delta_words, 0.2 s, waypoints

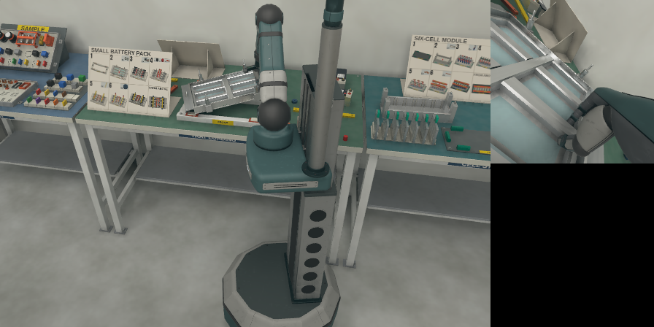R 53 1002 1852, 11 99 2, -19 0 98, 12, tips 15 24 124, 16 58 125, 6 45 62. Base. Camera 1947, -1 63 78, 100 1 0

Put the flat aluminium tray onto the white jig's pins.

R up 10 near 12 cw 2 tipleft 1 close 12t503530490i506471485m500500500 B500500500
